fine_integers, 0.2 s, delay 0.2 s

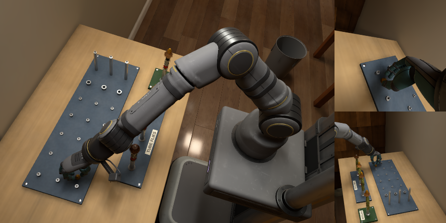R 532 257 26, 0 0 -100, 91 43 0, 14, tips 12 26 105, 20 52 106, 6 53 105. Base. Camera 345 479 802, 0 -55 -84, -95 -25 16
53163,25709,2649,16842,26515,57,1386,1222,2605,10462,1983,5222,10585,554,5280,10495,0,0,0

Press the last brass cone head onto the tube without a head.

53164,25648,1758,16842,26515,53,1428,1238,2604,10467,2017,5258,10589,557,5285,10492,9,-10,-6
